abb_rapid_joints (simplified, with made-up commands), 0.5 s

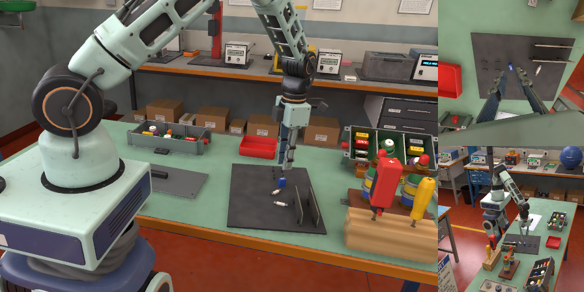R joints 59 46 22 92 -22 47 -145, 423 -369 100, -1 1 -100, -88 -47 1, 26. Torso joints 445. Base. Camera -426 -371 555, 87 20 -45, 24 -97 3
MoveAbsJ [58.9,45.9,22.5,92.2,-22.2,47.0,-144.9], v10, fine, tool0;
g_MoveTo 25.9;
Set_torso [445.4];
Set_base [0.0,0.0,0.0];

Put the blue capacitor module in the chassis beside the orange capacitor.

MoveAbsJ [58.4,47.0,21.8,92.5,-23.0,45.3,-144.3], v30, fine, tool0;
Set_base [-0.2,-0.2,0.0];
